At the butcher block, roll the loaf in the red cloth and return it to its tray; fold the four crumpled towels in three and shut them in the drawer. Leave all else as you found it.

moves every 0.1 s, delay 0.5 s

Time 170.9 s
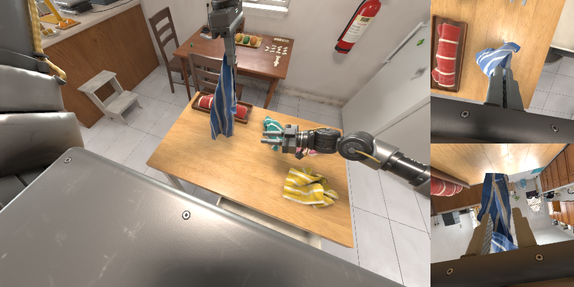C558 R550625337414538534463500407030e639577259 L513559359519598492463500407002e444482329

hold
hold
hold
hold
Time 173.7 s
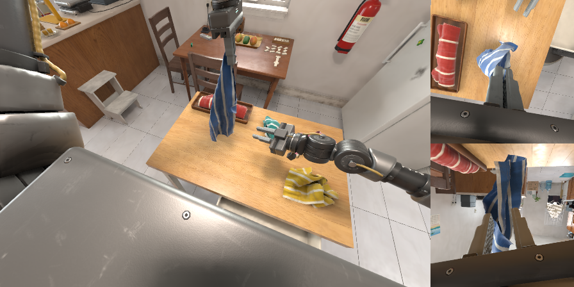C558 R540616337427535559448528419027e639580257 L513559359519598492463500407002e443482328

R485485499512508495500
R485485499511509495500
R486485499511509495500
R485484499511509495500
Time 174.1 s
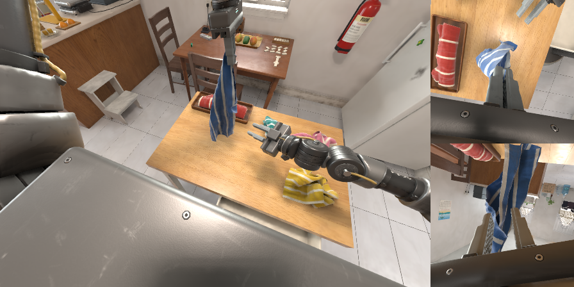C558 R535610338437530571442543430027e636585258 L513559359519598492463500407002e444482329

R486484499512508495497
R485484499512508495500
R487486499511508495500
R491491499507506496500
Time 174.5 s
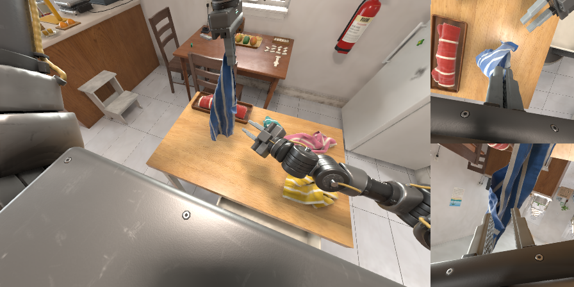C558 R529605337447523582439556444027e630593260 L513559359519598492463500407002e443482329

R497496500
hold
hold
hold
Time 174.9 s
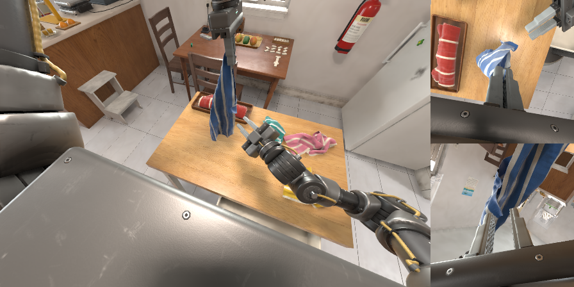C558 R524599337457513589438568460024e618609260 L513559359519598492463500407002e443482329

hold
hold
hold
hold
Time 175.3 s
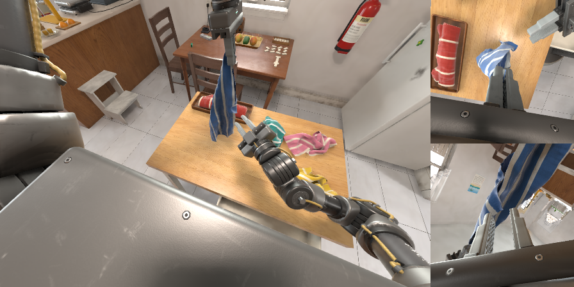C558 R522598337461511591439571465024e608617258 L513559359519598492463500407002e443482329

hold
hold
hold
hold
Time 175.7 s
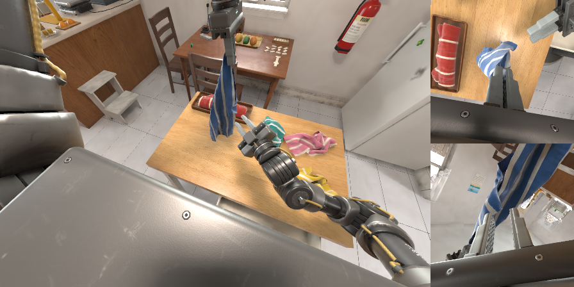C558 R522597337461511591439571465024e609617258 L513559359519598492463500407002e444482329

hold
hold
R498500505
R495501511500500500497
R494501514
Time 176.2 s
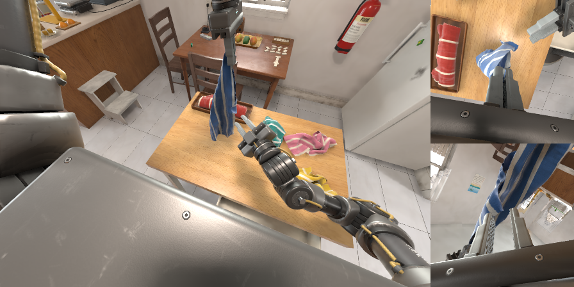C558 R522598337461511591439571465024e608617258 L513559359519598492463500407002e444482329

R494502514
R494501512500500500496
R495501511
R496501511
R495501511
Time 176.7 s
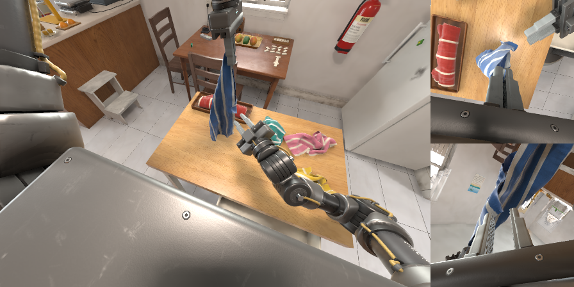C558 R521598340461511591439571466024e608617259 L513559359519598492463500407002e443482329

R495501511e497495510
R495501510e498495509
R497501508e498496507
R497501505e498498504
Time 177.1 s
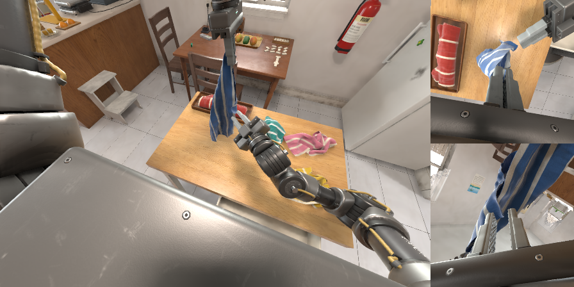C558 R519598345461510591439571466019e606615264 L513559359519598492463500407002e444482329

Re499499502
hold
hold
R500499500500500500494
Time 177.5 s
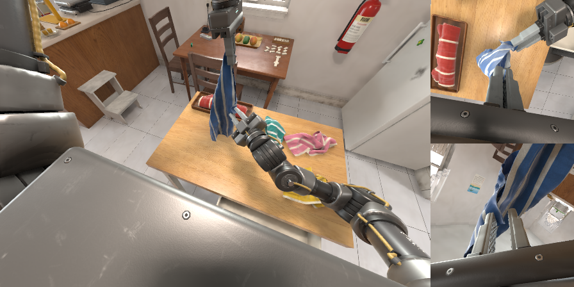C558 R517598349461510591439571466019e605613266 L513559359519598492463500407002e444482328

hold
hold
R500500499
R500500499500500500495
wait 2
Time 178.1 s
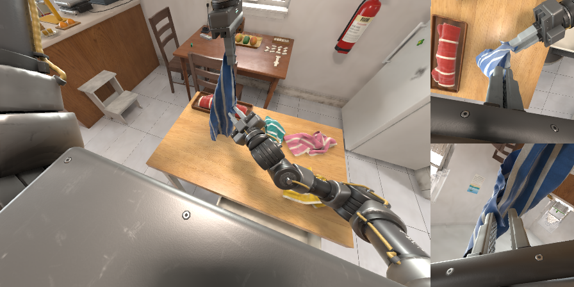C558 R517599350461511591439571466019e605613267 L513559359519598492463500407002e444482329

hold
R500500500500500500495
hold
hold
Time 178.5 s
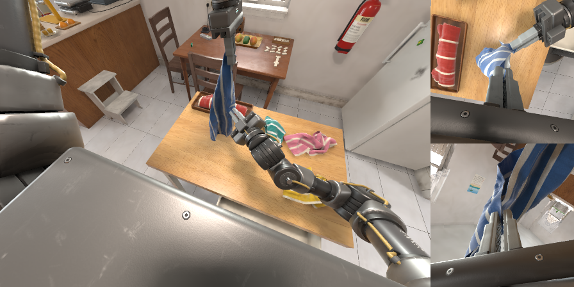C558 R517599349461510591439571466005e605613267 L513559359519598492463500407002e444482329

hold
hold
hold
hold
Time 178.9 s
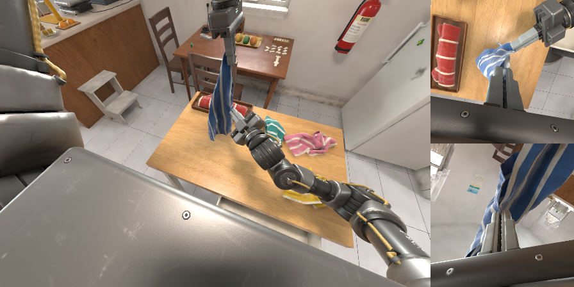C558 R517599349461511591439571466002e605613267 L513559359519598492463500407002e444482329

hold
hold
hold
hold
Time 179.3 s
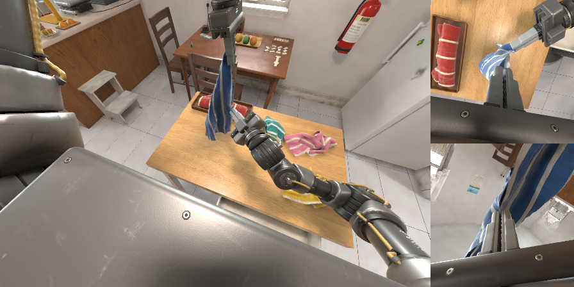C558 R517599349461511591439571466002e605613267 L513559359519598492463500407002e444482329

hold
hold
hold
hold
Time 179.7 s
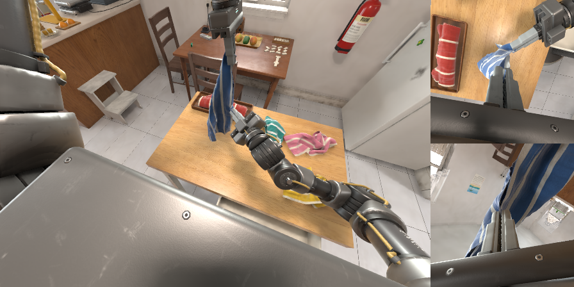C558 R517599349461511591439571466002e605613267 L513559359519598492463500407002e444482329

hold
hold
hold
hold
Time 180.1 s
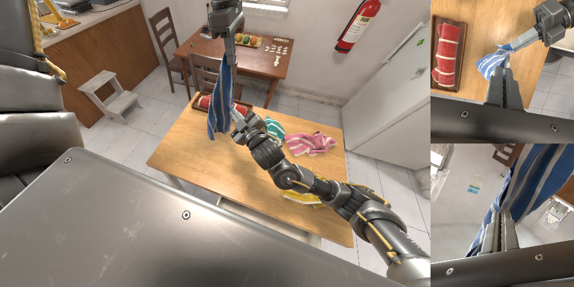C558 R517599349461511591439571466002e605613267 L513559359519598492463500407002e444482329

hold
hold
hold
hold
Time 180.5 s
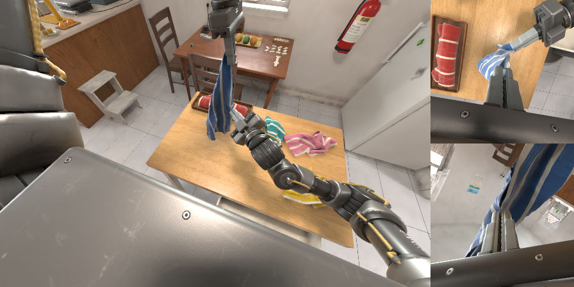C558 R517599349461511591439571466002e605613267 L513559359519598492463500407002e444482329

hold
hold
hold
hold
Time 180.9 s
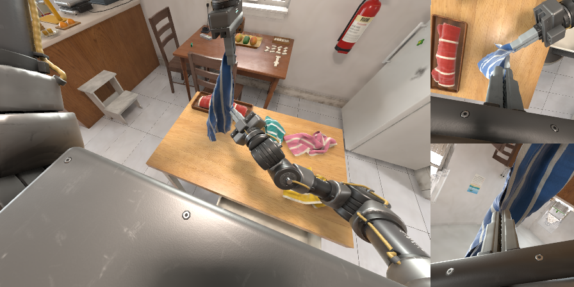C558 R517599349461511591439571466002e605613267 L513559359519598492463500407002e444482329

hold
hold
hold
R507495502496498501500 L498501503501504500500
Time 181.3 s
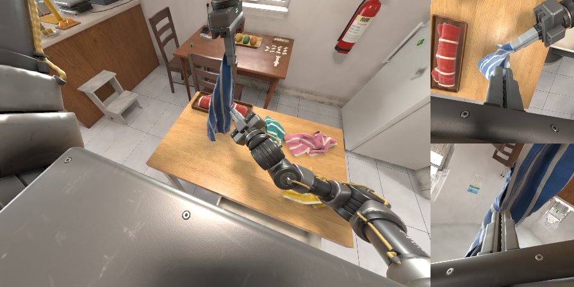C558 R517599349461511591439571466002e605613267 L513559359519598492463500407002e444482329

R514491503493497501500 L496502506502508500500
R520487505490496500500 L496502507502510500500e500503503
R520488504489496500500 L496502507502511500500e499505505
R520487504489496500500 L495502508502511500500e499506505
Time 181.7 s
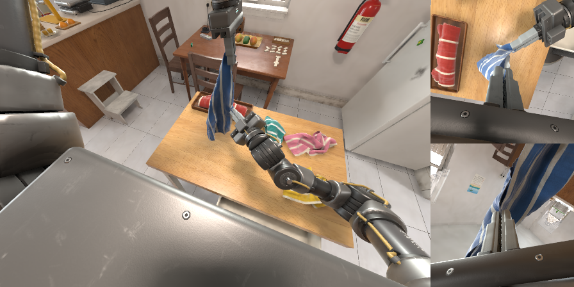C558 R517599349461511591439571466002e605613267 L513559359519598492463500407002e444482329

R518489504489496500500 L494503508502510500500e500504504
R517488505489495501500 L494503507503510500500e500503503
R517488504488496501500 L494503507503510500500e500503503
R516489504488496500500 L495502507502511500500e500504503
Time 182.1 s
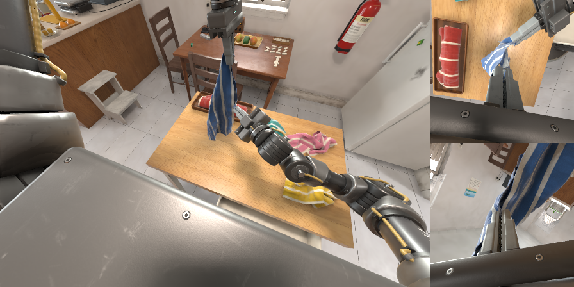C558 R521596350458517589439568459002e613603270 L512559361519598492456501410002e444482329

R515488504489496500500 L495502508502511500500e501504504
R512489505489495500500 L495503508502510500500e501504504
R511488505489496501500 L495503508502510500500e500503503
R510488505489496500500 L495502507502510500500e501502501
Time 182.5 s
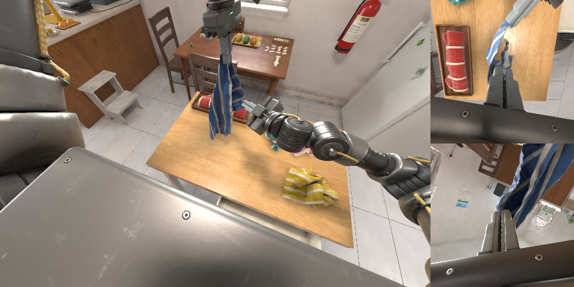C558 R528591352453528584441561447002e624583275 L510560364518598493444504417002e444484331

R510488505489496500500 L495502507503510500500
R508487505489496500500 L495503507503510500500
R507486506489496501500 L495503508502510500500
R506486507489496501500 L495503509501510500500
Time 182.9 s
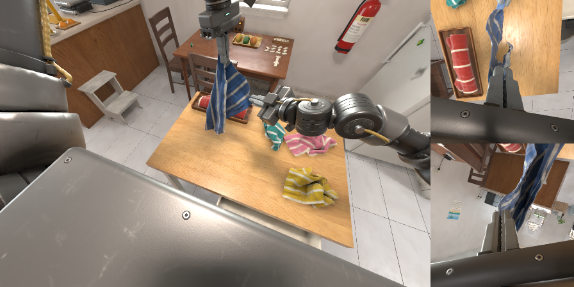C558 R534587354449539576444552436002e629567277 L508562367517598493433506426002e443486332

R507485508489496500500 L494503510502510500500
R507484508490496500500 L494503510502510500500
R506484507490496500500 L494503510502510501500
R506484506489496501500 L494503510502510500500
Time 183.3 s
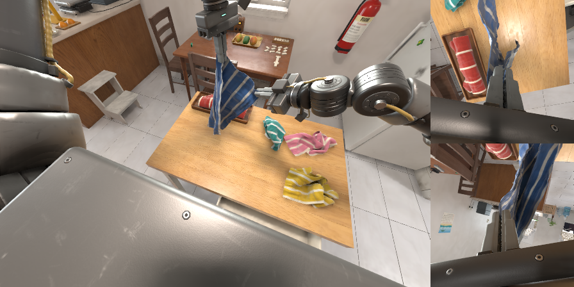C558 R538581356444551566448541425002e629554279 L506563370516599494423509437002e444486332

R506484506489496501500 L495503509502510500500
R505485506489496500500 L495504509502510500500
R504487506490496500500 L495503508502510501500
R503489504490496500500 L495503507502510500500
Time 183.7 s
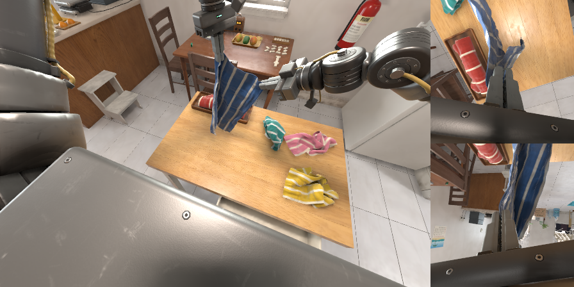C558 R541576359441559555452529417002e627545281 L504564374515599494415510448002e445486332

R503491503490496501500 L496502506502510500500
R502493501489496501500 L498501504502510500500
R502496500490496500500 L499500503502510500500
R501497499493497500500 L499500501
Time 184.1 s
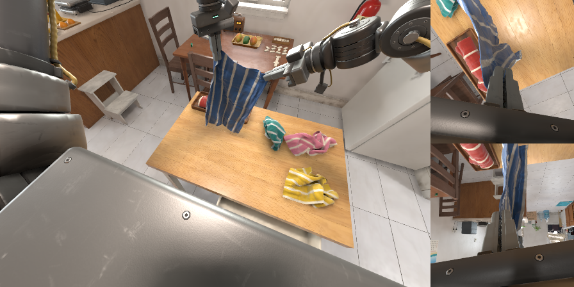C558 R543570361438564545456518412002e624539283 L502565377514599494409511459002e446487333

L499500500500503500500
hold
hold
hold
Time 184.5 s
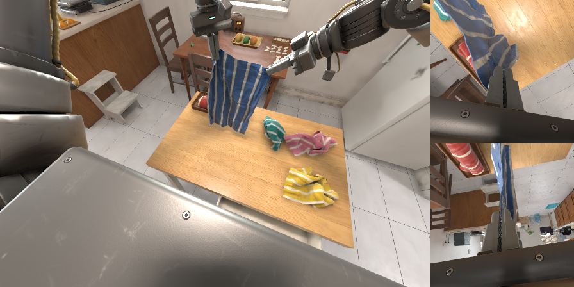C558 R544567363435569532460505408002e618533287 L501566379513599495405511471002e447487333

hold
hold
hold
hold
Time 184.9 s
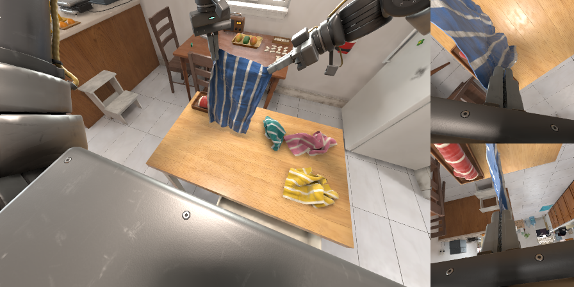C558 R544566362434571526463500407002e615530288 L500566380513599495403512477002e448486332

hold
hold
hold
hold
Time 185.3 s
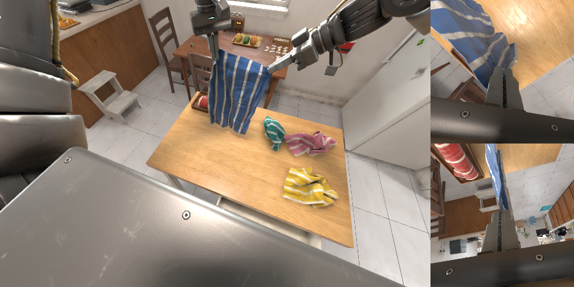C558 R544566362434571526463500407002e615530288 L500566380513599495403511477002e448487332

hold
hold
hold
hold
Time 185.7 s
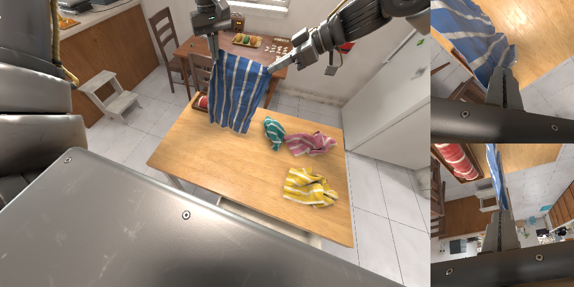C558 R544566362434571526463500407002e615530288 L500566380513599495403511477002e448487332

hold
hold
hold
hold
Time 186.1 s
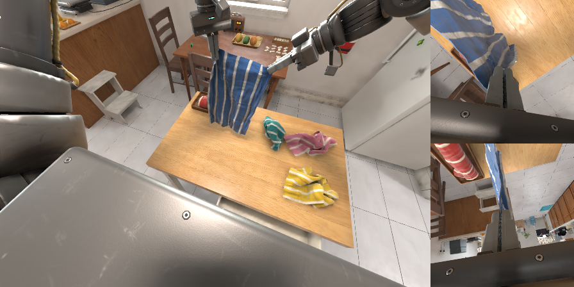C558 R544566362434571526463500407002e615530288 L500566380513599495403511477002e448487332

R499500498 L499500498
R495500487499499500500 L494500488499500501500
R490501475498499501500e511503493 L489501476497500501500
R487501467497499501500 L485501467496500501500
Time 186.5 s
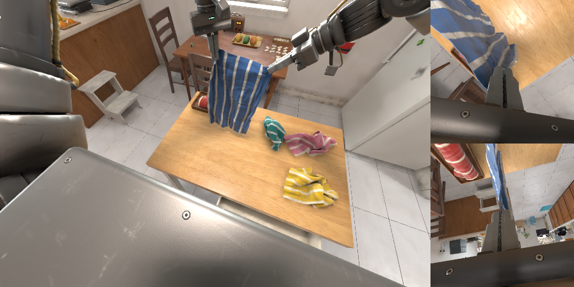C558 R544566362434571526463500407002e615530288 L500566380513599495403511477002e448487332

R485501465496498502500 L484501465496501501500
R485502465496498502500 L483501466496501502500
R486504466496498502500 L484502467496501502500
R487503466496498502500 L485503467495500502500
R487503466496498502500 L486503467495500502500e476504500
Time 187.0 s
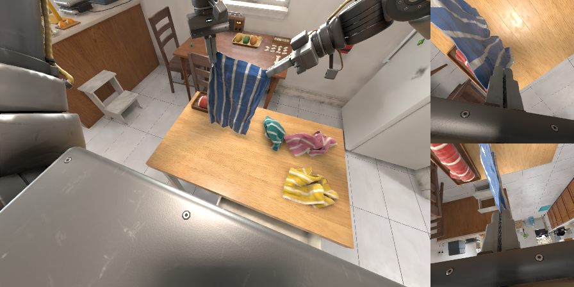C558 R541567355434571524463498407002e619532286 L497567373512599492403510477002e442485331

R486503465496498501500 L485503466496500502500e476506501
R486503465496498501500 L485503466496501502500
R485504464496498501500 L485503464496501502500
R485504462496498502500 L485504461495501501500e477505499
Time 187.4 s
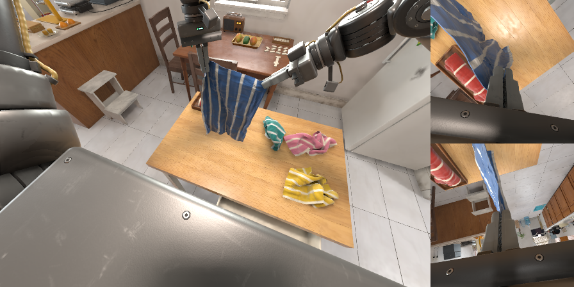C558 R536568344432570520465493406002e622535284 L492567362510599488403507477002e435483329

R484504459496498502500 L484504458495500501500e473510501
R483504457496498502500 L483505457495500502500e474511501
R482505456496498502500 L481505456496500502500e476508497
R482505455496497502500 L482506455496501502500e478505495
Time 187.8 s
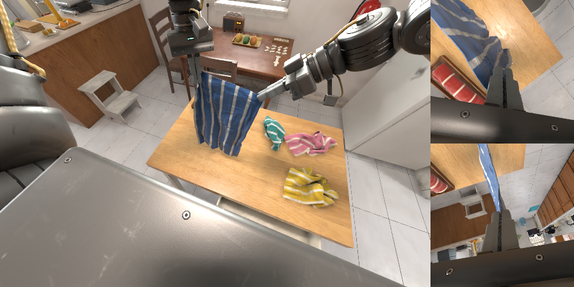C558 R531569331431570515467488406002e625538282 L486569349508598483403504477002e426484329

R483506457496498502500 L483506457495501502500e480504495
R484507459496498502500 L485506460495501502500e483505497
R486507464496498502500 L487506465495500502500e486505498
R488507470495497502500 L488507470495500502500e489505499
